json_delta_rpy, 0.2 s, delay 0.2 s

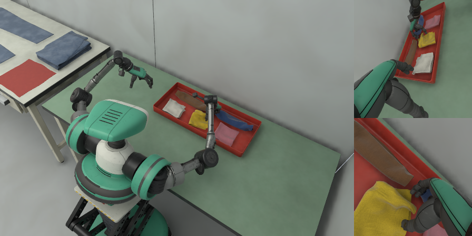R 702 -160 41, -17 -1 -99, 98 8 -17, 62, tips 15 8 125, 24 85 125, 6 86 125, -10 40 66, -22 39 59. L 526 219 212, 0 0 -100, -64 77 0, 96, tips 15 11 123, 24 -104 125, 6 -104 126, -10 -40 66, -21 -39 60. Base. Camera -328 -590 1274, 55 36 -76, 57 -82 3

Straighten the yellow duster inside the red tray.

{"right": {"position": {"x": 5.7, "y": 0.8, "z": 3.5}}}
